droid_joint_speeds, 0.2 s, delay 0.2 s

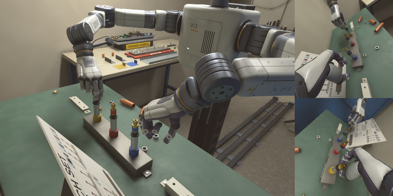R joints 91 41 -96 88 113 -54 -38, 579 -106 151, 0 0 -100, 22 98 0, 20, tips 15 29 124, 24 64 125, 7 65 125, -10 41 66, -22 39 60. L joints 94 55 -96 91 116 -58 -41, 573 219 173, 0 0 -100, -35 94 0, 29, tips 15 -25 124, 24 -69 125, 6 -69 125, -10 -41 66, -21 -39 60. Torso joints 690. Base. Camera 879 488 502, -60 -64 -48, -75 66 7

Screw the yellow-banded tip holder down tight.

[-0.08, -0.64, 0.19, -1.00, 0.12, -1.34, -1.74, 0.79, 0.000, 0.000, 0.000, 0.000, 0.000, 0.000, 0.000, 0.000, 0.000, 0.000, 0.000, 0.000, 0.000, 0.000, 0.000, 0.00, 0.00, 0.00, 0.00, 0.00, 0.00, 0.00, 0.70, 0.000, 0.000, 0.000, 0.000, 0.000, 0.000, 0.000, 0.000, 0.000, 0.000, 0.000, 0.000, 0.000, 0.000, 0.000, 0.000, 0.000, 0.000, 0.00]
